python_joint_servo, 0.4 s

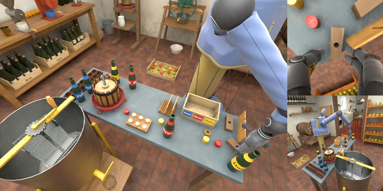R joints -57 142 32 109 -49 13 46, 732 -345 55, 0 0 -100, -29 96 0, 61, tips 0 -42 176, 15 41 178, -15 41 178. Torso joints 609. Base. Camera 919 -941 824, -65 12 -75, 18 98 1
arm.servo_j([-0.992, 2.475, 0.564, 1.895, -0.860, 0.235, 0.794])
arm.gripper.move(0.061)
arm.move_thumb(0.000, -0.042, 0.176)
arm.move_index(0.015, 0.041, 0.178)
arm.move_middle(-0.015, 0.041, 0.178)
torso.move(0.609)
base.move(0.000, 0.000, 0.000)

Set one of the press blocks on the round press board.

arm.servo_j([-1.021, 2.482, 0.563, 1.890, -0.844, 0.216, 0.802])
arm.move_thumb(0.000, -0.042, 0.177)
